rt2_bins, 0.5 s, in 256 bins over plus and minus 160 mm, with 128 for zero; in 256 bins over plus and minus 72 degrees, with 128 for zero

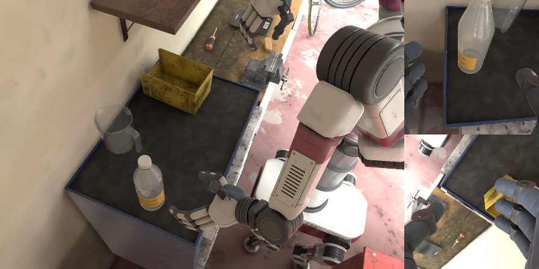R 412 68 418, 0 0 -100, 73 68 0, 54, tips 0 -39 145, 23 33 146, 0 33 146, -23 33 146. L 430 486 241, 84 -12 -53, -12 -99 4, 100, tips 0 59 145, 23 -58 147, 0 -58 147, -23 -58 147. Camera 326 771 957, 17 -53 -83, -92 -38 5

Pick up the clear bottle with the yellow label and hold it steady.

0 135 136 122 128 128 100 146 128 129 128 128 129 128 128 129 128 128 129 128 139 123 65 125 92 126 49 128 128 128 128 128 128 128 128 128 128 128 128
